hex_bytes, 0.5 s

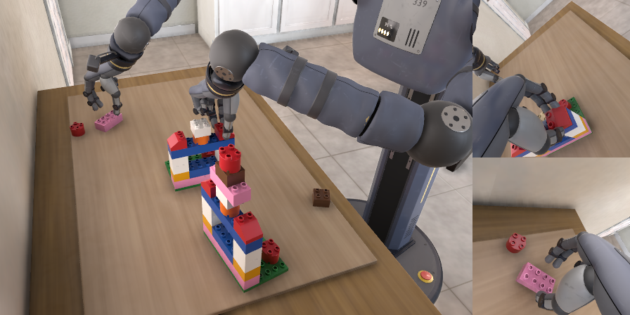R -309 516 854, 0 100 0, -88 0 47, 44, tips 15 17 124, 24 76 125, 6 76 125, -10 40 66, -22 39 60. L -21 443 662, 1 100 1, 37 0 -93, 25, tips 15 -27 124, 24 -67 125, 6 -68 124, -10 -42 56, -22 -42 51. Base. Camera 576, 1 62 79, 100 -1 0

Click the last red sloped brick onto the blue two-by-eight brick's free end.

8078039447F380780089E80080080080080080080080080080080080080080080080280683080F7FE7FDE4F8047ED7FA7FC7EF7FF80080080D8057F27F7800800800800800800
